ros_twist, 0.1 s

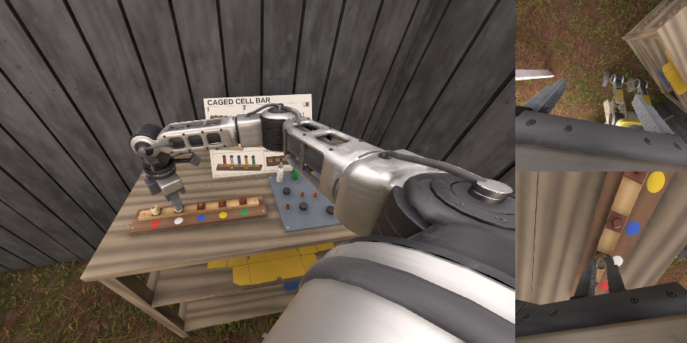R 512 -123 47, 1 0 -100, -100 3 -1, 18. L 338 331 318, 0 0 -100, 0 -100 0, 110. Base. Head -44 38. Camera 100 -59 438, 57 -54 -62, -69 -72 0

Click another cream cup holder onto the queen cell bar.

right_twist: {linear: {x: 0.000, y: -0.001, z: 0.010}, angular: {x: 0.00, y: 0.00, z: 0.00}}
right_gripper: {position: 0.030}
left_twist: {linear: {x: 0.000, y: 0.000, z: 0.000}, angular: {x: 0.00, y: 0.00, z: 0.00}}
left_gripper: {position: 0.110}
cmd_vel: {linear: {x: 0.000, y: 0.000}, angular: {z: 0.00}}
head: {pan: 0.00, tilt: 0.00}
